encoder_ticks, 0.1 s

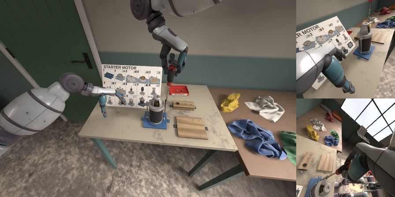R joints 152 13 -124 90 129 -110 169, 641 -54 372, -14 0 -99, -37 -93 5, 12, tips 19 37 153, 23 81 154, 9 56 79. L joints 49 56 -22 115 80 -70 5, 618 244 126, -18 -25 -95, -81 58 0, 111, tips 21 8 153, 34 -123 155, 9 -124 154. Torso joints 466. Base. Camera 205 7 611, 73 7 -69, 9 -100 0
3773,2192,633,3074,3514,793,3966,12,19,37,153,23,81,154,9,56,79,2606,2687,1794,3362,2953,1247,2109,111,21,8,153,34,-123,155,9,-124,154,466,0,0,2048

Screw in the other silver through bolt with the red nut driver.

3802,2160,559,3042,3617,826,4010,0,26,78,135,31,40,136,9,56,79,2608,2687,1795,3361,2955,1246,2109,111,21,7,153,33,-124,155,9,-124,154,465,0,0,2048
